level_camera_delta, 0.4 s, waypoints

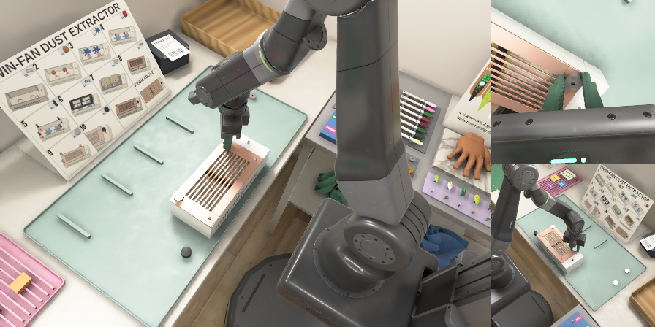R 36 697 560, -1 100 0, -7 0 100, 24. Base. Camera 790, 10 82 57, 99 -12 0

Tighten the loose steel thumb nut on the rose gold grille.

R501500499499535500486 B500500500
